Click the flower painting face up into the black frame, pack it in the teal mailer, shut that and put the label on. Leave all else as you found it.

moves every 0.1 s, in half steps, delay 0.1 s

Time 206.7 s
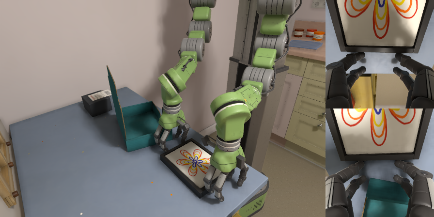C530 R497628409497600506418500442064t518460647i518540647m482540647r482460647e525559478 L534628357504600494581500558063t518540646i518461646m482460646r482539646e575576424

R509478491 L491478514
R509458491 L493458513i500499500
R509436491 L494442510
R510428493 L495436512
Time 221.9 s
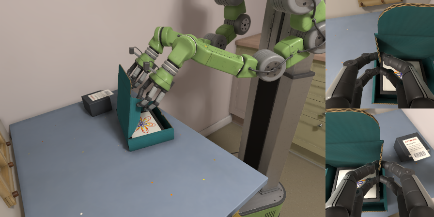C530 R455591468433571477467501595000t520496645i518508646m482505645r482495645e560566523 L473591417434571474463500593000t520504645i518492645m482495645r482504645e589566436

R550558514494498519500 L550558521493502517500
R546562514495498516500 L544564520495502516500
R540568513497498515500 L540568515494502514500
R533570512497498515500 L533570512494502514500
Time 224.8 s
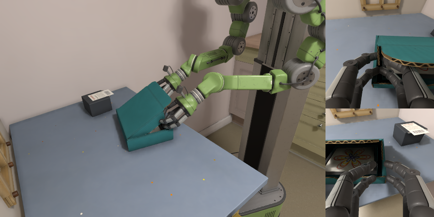C530 R480613478419551469464500593013t518486647i518516647m482519647r482485647e590575545 L490614422418549470465500594000t519504645i518492645m482495645r482504645e617575435

R523466497526468489500m500495500 Li502540470
R522460495532458488500m500495500 Li502540470
R525456492536454486500m500495500 Li502540470
R524454490535452484500m500496500 Li503540470
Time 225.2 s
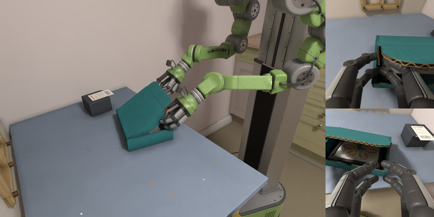C530 R485608478428559464449489585005t518490647i518511647m482514647r482490647e593572545 L490614422418549470465500594000t519504645i518492645m482495645r482504645e617576435

R521456489536452483500 Li503540470
R517458489536452483500 Li503540470
R505462484536454483500 Li503540470
R493466479536454483500 Li503540470
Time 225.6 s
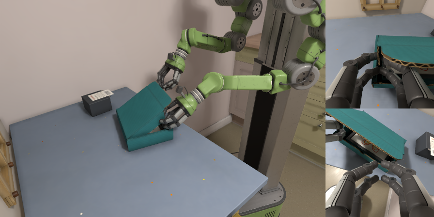C530 R491599476448575460422477558004t518490647i518510647m482510647r482490647e586568540 L490614422418549470465500594000t519504645i518492645m482495645r482504645e617576435

R484468474537454485500 L500504500501500497500i503540470
R481470472536454486500 Li503540470
R480470470535454484500 Li503540470
R481470472535454484500 Li503540470
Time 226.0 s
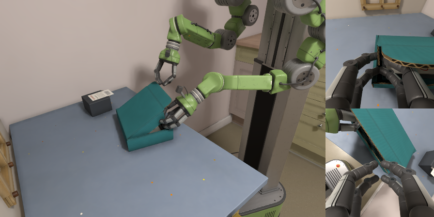C530 R490593472468589468406475523004t518490647i518510647m482510647r482490647e569562529 L490614422418549470465500594000t519504645i518492645m482495645r482504645e617576435

R481470472536456486500 Li503540470
R481472472536456486500 Li503540470
R485478476530462489500 Li503540470
R490484481522470491500 Lt498473481i503540470
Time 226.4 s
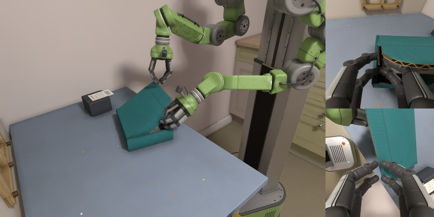C530 R486586465488598487403486481003t518490647i518510647m482510647r482490647e552552516 L490614422418549470465500594000t519504645i518492645m482495645r482504645e617576435

R497500490515482494500 Li503540470
R504514498 Li503540470
R509528504502498499500 Li503540470
R510528506 Li503540470
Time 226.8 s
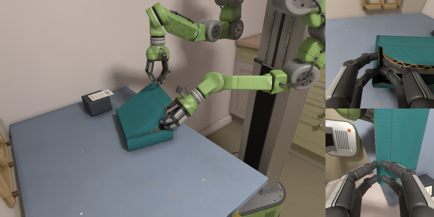C530 R485585462494600498406493466003t518490647i518510647m482510647r482490647e546547510 L490614422418549470465500594000t519504645i518492645m482495645r482504645e617576435

R507520505 Li503540470
Li503540470
Li503540470
Li503540470
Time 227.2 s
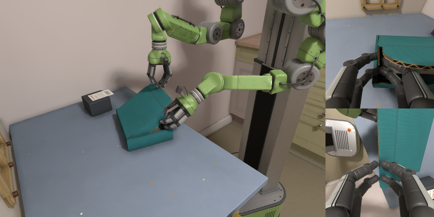C530 R487590463494600497406493465003t518490647i518510647m482510647r482490647e548550511 L490614422418549470465500594000t519504645i518492645m482495645r482504645e617576435

Lt499479487i503532480m500533478r500467478
Lt500492496i501512495m500512494r500488494
Lt500501500i500500501m500499500r500501500
Lt500501500i500499500
Lt500502500i500499500m500499500r500501500
Lt500502500i500499499m500499500r500501500
